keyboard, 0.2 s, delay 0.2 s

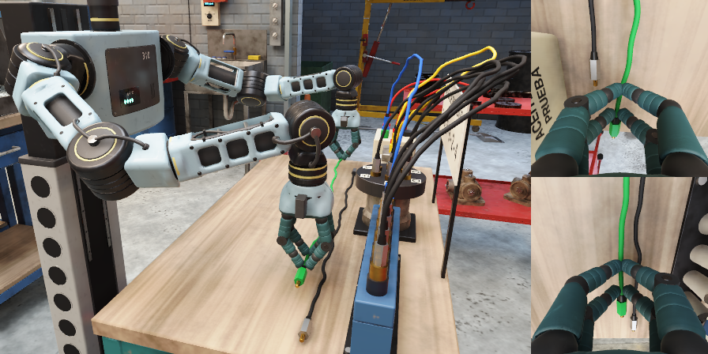R 67 366 630, 1 100 2, 96 0 -29, 0, tips 19 -4 131, 19 9 132, -19 12 132, -19 -6 132. L 230 368 1213, 0 100 -1, -97 1 24, 0, tips 19 8 129, 19 -2 130, -19 -13 132, -19 5 132. Base. Camera 417, 0 34 94, 100 0 0

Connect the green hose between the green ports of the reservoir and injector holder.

R> a7 r19 w3 i6 e5 l3 L> a8 r18 w1 k6 q5 j1
